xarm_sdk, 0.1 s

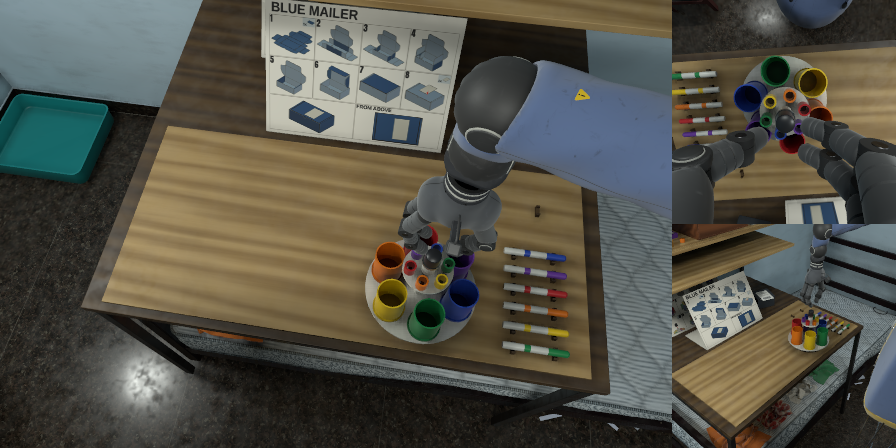R 604 -364 1049, 1 1 -100, 29 96 1, 32, tips 0 -28 177, 15 27 178, -15 26 178. Base. Camera 268 -207 1797, 44 1 -90, 0 -100 -1
arm.set_servo_cartesian([603.9, -363.5, 1049.4, 179.4, 0.1, 163.1])
arm.set_gripper_position(181)
arm.move_thumb(0.0, -28.3, 176.9)
arm.move_index(15.2, 26.8, 178.1)
arm.move_middle(-15.2, 26.5, 178.1)
base.move(0.0, 0.0, 0.0)

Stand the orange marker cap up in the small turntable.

arm.set_servo_cartesian([606.2, -363.2, 1048.1, 179.4, 0.0, 163.1])
arm.move_thumb(0.0, -27.9, 176.8)
arm.move_index(15.2, 27.4, 178.1)
arm.move_middle(-15.2, 26.3, 178.1)
base.move(-5.1, -0.1, -0.5)
